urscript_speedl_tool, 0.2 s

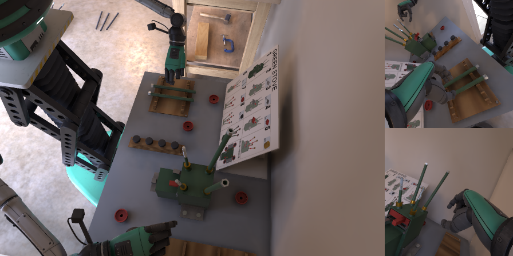R -53 653 89, 66 64 39, 69 -72 3, 20, tips 15 23 124, 15 71 125, 7 43 74, -10 40 66, -21 39 60. L -70 780 684, 0 100 1, 15 -1 99, 28, tips 15 -25 124, 23 -68 125, 7 -68 125, -10 -40 66, -21 -39 60. Base. Camera 883, 2 87 49, 100 -2 0

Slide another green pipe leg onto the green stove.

speedl(in_tool([0.000, 0.000, 0.000, 0.00, 0.00, 0.00]), a=5) # right
rq_move(202) # right
set_thumb([0.000, 0.000, 0.000]) # right
set_index([0.000, 0.000, 0.000]) # right
set_middle([0.000, 0.000, 0.000]) # right
set_ring([0.000, 0.000, 0.000]) # right
set_little([0.000, 0.000, 0.000]) # right
speedl(in_tool([-0.001, 0.004, 0.007, 0.05, 0.04, -0.79]), a=5) # left
rq_move(180) # left
set_thumb([0.000, 0.000, 0.000]) # left
set_index([0.000, 0.000, 0.000]) # left
set_middle([0.000, 0.000, 0.000]) # left
set_ring([0.000, 0.000, 0.000]) # left
set_little([0.000, 0.000, 0.000]) # left
set_base([0.000, 0.000, 0.00])
